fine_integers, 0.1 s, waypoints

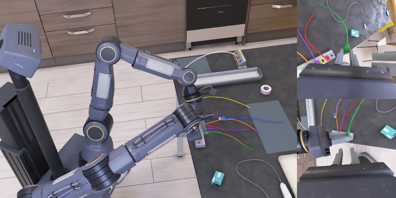R 451 288 181, -11 50 -86, 63 -63 -45, 22. L 465 344 123, 47 -39 -79, -2 -90 43, 18. Camera 790 -529 1204, -39 61 -69, 88 48 -7
45080,28809,18086,-24403,-9147,-1089,2250,46494,34392,12276,26162,1209,6573,1789

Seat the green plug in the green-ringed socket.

47533,31221,17866,-23424,-8841,-1421,2250,45815,35437,12960,24894,-1755,9007,0
